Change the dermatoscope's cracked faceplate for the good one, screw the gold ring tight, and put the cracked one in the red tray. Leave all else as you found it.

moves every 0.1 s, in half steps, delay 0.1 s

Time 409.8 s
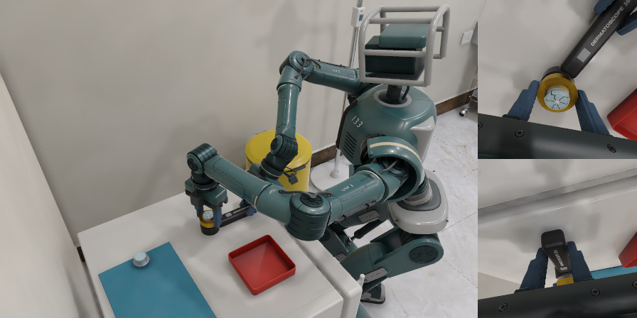C538 R498723464450582472549500413029e539651549 L472716451500600500584500446053e530664403

L500500500500386500500
L500500500500386500500
L500502500501386502500
L498500501501386502500e501490502
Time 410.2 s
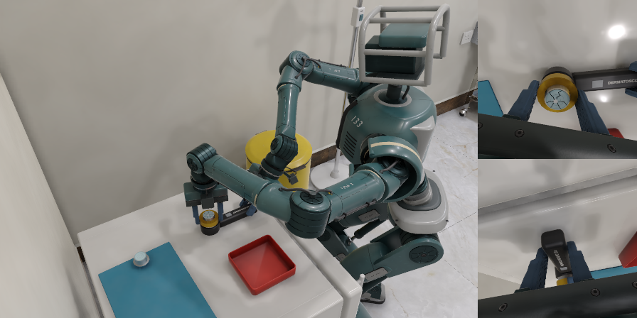C538 R498723464450582472549500413029e539651549 L472716451500600500596500528053e530663404

L498500501500386500500
L498500501498386501500
L500500500498388501500
L500500500501386502500e502486503
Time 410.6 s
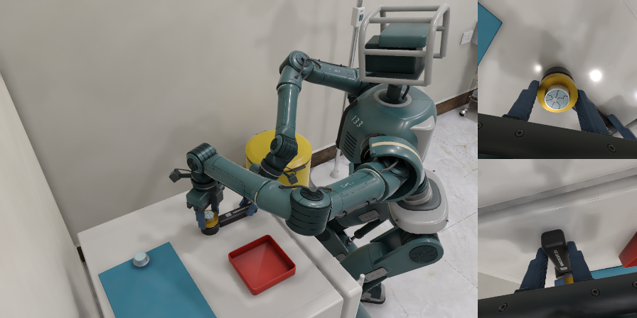C538 R498723464450582472548500412029e539651549 L472716451500600500543500590053e530661404

L500500500501388502500
L500500500500386500500
L500500500500386500500
L500500500500386500500
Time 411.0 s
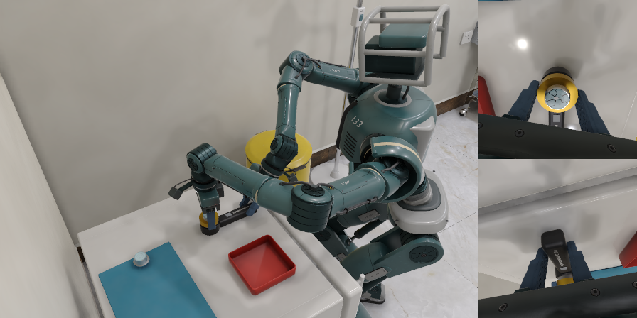C538 R498723464450582472548500412029e539651549 L472716451500600500461500592053e531659404

L500500500500388500500e502488503
L500500500500386500500
L499500498498386501500
L499500498500386500500
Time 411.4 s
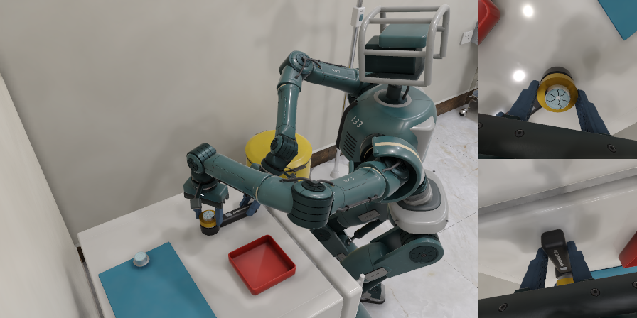C538 R498723464450582472549500413029e539651549 L472716451500600500405500531053e531657405

L500500500501386502500e502486503
L500500500500394500500
L500500500500434500500
hold
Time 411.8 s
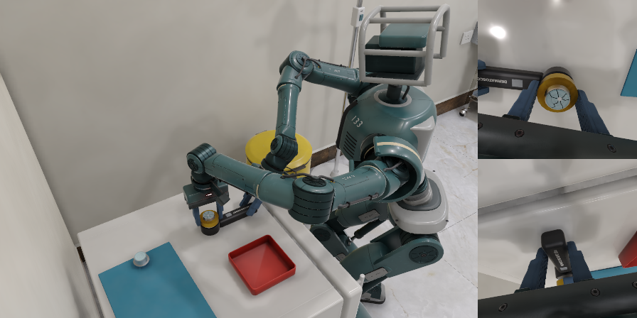C538 R498723464450582472549500413029e539651549 L472716451500600500410500455053e532655406

hold
hold
L500500500500510500510
L500500500500524500509
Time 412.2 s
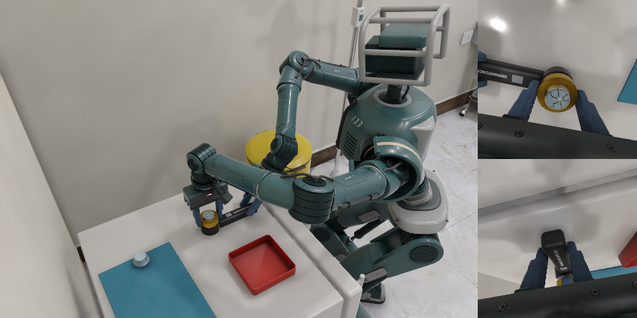C538 R498723464450582472549500413029e539651549 L472716451500600500412500452054e532655405

L500500500500558500500
L500500500500592500500
L500502500498608501500
L500502500498612501500
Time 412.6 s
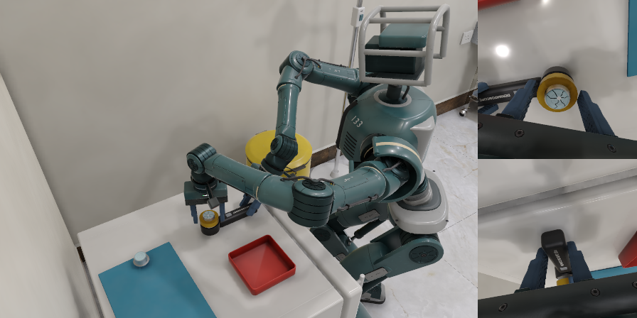C538 R498723464450582472549500413029e539651549 L472716451500600500400500501062e532657405

L500500500499612498500e498502501
L499500498499610498500
L500500500500610500500
L500500500500610500500
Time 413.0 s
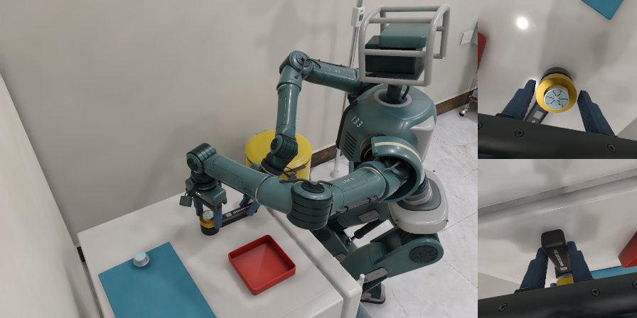C538 R498723464450582472549500413029e539651549 L472716451500600500434500575062e531658405

L500500500500610500500
L500500500500612500500
L500500500500612500500e500500500
L500500500499612498500
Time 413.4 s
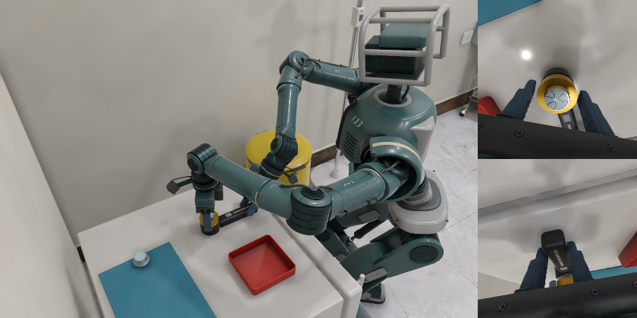C538 R498723464450582472549500413029e539651549 L472716451500600500511500599062e531661404

L500500500500610500500
L500502500500610500500
L500500500500610500500
L500500500499612498500
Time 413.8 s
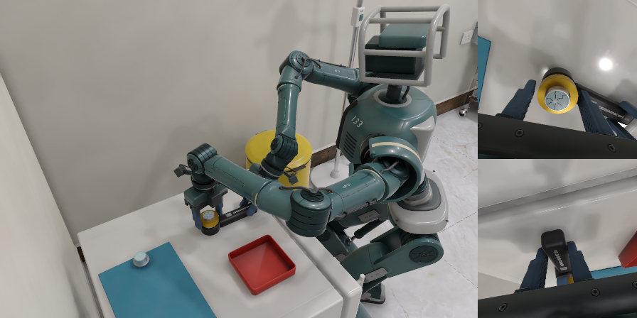C538 R498723464450582472549500413029e539651549 L472716451500600500581500559062e531662404

L500500500499612498500e500502500
L500500500500612500500
L500500500500610500500
L500500500500612500500
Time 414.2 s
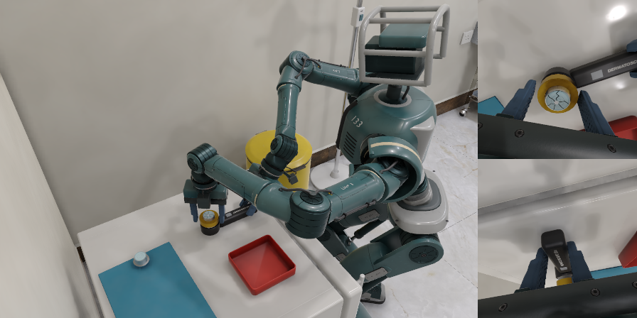C538 R498723464450582472549500413029e539651549 L472716451500600500598500480062e530663404

L500500500500610500500
L500500500499604498480e500500500
L500500500499564498500
L500500500500524500500
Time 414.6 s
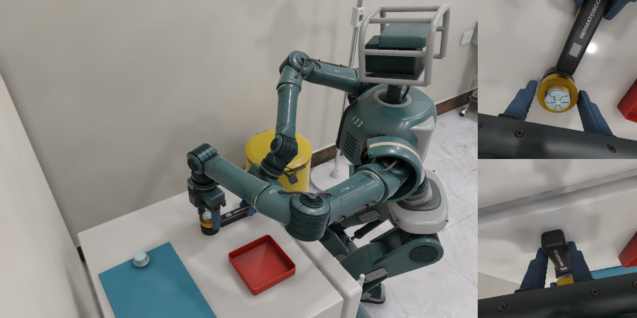C538 R498723464450582472549500413029e539651549 L472716451500600500557500418055e530665403

L500500500
hold
hold
L500500500500452500500
L500500500500406500500
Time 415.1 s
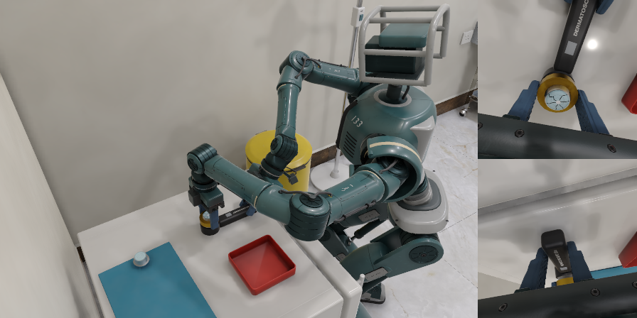C538 R498723464450582472549500413029e539651549 L472716451500600500553500415053e530664403

L500500500500388500500
L500500500500388500500e503490501
L500500500501388502500
L500500500501388502500
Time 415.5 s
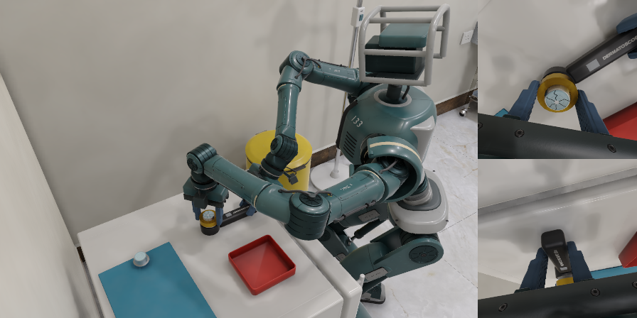C538 R498723464450582472549500413029e539651549 L472716451500600500597500476053e530664404

L500500500501386502500
L500500500500386500500e502488503
L498500501500388500500
L498500501500388500500
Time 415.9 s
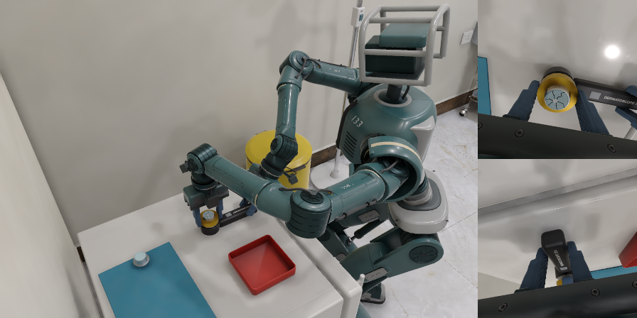C538 R498723464450582472548500413029e539651549 L472716451500600500582500557053e531662404

L498500501501386502500
L500500500499388503500
L499500498498386501500e502484503
L499500498500386500500
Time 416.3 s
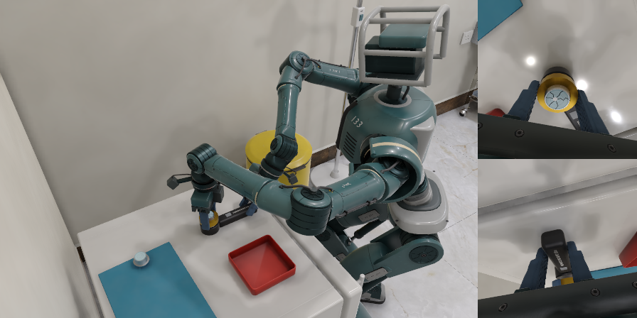C538 R498723464450582472548500412029e539651549 L472716451500600500513500599053e531661404

L498500501500386500500
L500500500499388503500
L500500500499388503500
L499500498500386500500e502488503
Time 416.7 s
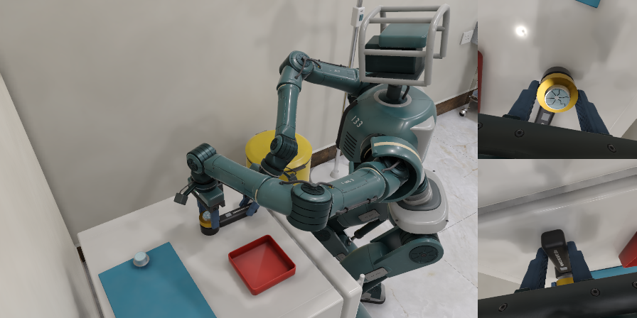C538 R498723464450582472548500413029e539651549 L472716452500600500434500575053e531659404

L499500498502388499500
L499498498500386500500
L500500500500386500500
L498500501498394501500
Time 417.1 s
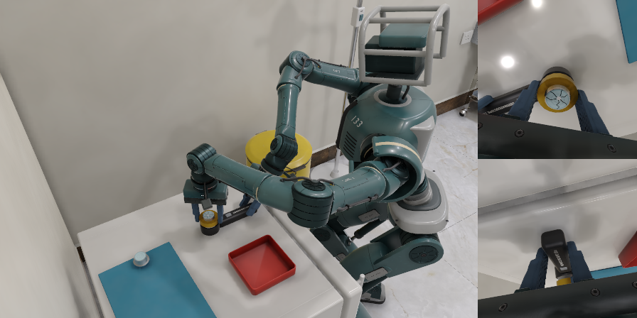C538 R498723464450582472549500413029e539651549 L472716451500600500400500500053e531657405

L500500500498434501500e501490504
L500498500500476500500
hold
L500500500
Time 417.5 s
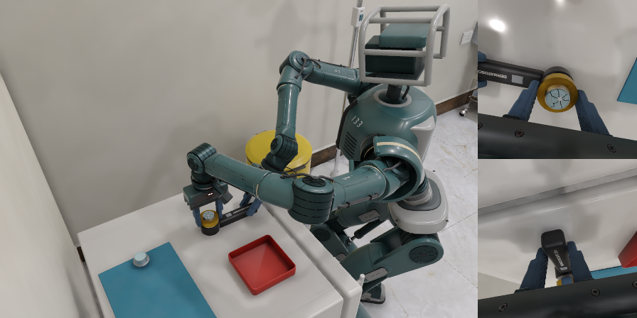C538 R498723464450582472549500413029e539651549 L472716451500600500412500452053e532655406

L500500500500502500510
L500500500500510500509
L500500500500524500500
L500502500500558500500
